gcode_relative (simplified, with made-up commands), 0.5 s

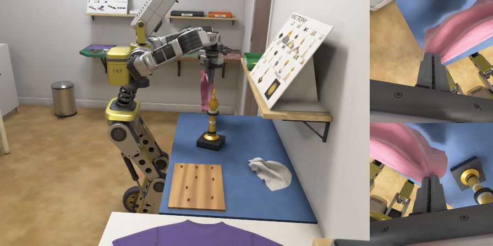R 394 -98 270, 0 0 -100, 72 -69 0, 2. L 398 61 272, 10 -10 -99, -70 -72 0, 2. Base. Camera 204 -1715 751, 4 91 -41, 100 -3 2

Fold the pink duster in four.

T1 G91 G1 X0.0 Y0.0 Z0.0 A0.0 B0.0 C0.0 S0.0
T2 G91 G1 X0.0 Y0.0 Z0.0 A0.0 B0.0 C0.0 S0.0
